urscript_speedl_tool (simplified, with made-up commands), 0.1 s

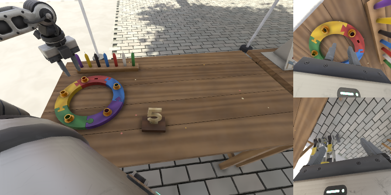R 439 171 -32, 0 100 0, 85 0 -52, 110. L -312 335 427, 0 100 -1, 64 0 77, 37. Base. Head 31 50. Camera 457, 0 77 64, 100 0 0

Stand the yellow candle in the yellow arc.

right: speedl(in_tool([0.000, 0.000, 0.000, 0.00, 0.00, 0.00]), a=5)
right: rq_move(0)
left: speedl(in_tool([0.176, 0.190, -0.070, -0.01, -0.02, 0.34]), a=5)
left: rq_move(170)
set_base([0.000, 0.000, 0.00])
set_head([0.00, 0.00])
